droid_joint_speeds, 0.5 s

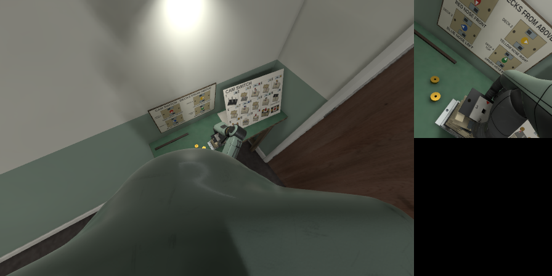R joints 38 3 95 30 -77 -56, 512 -190 99, 1 0 -100, 96 30 0, 26, tips 18 25 148, 19 88 149, 8 54 76, -13 52 67. Torso joints 805. Camera 91 -13 965, 44 -10 -89, -22 -98 0

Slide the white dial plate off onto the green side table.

[0.00, 0.01, -0.02, -0.01, 0.03, 0.04, 0.90, 0.000, 0.000, 0.000, 0.000, 0.000, 0.000, 0.000, 0.000, 0.000, 0.000, 0.000, 0.000, 0.000]
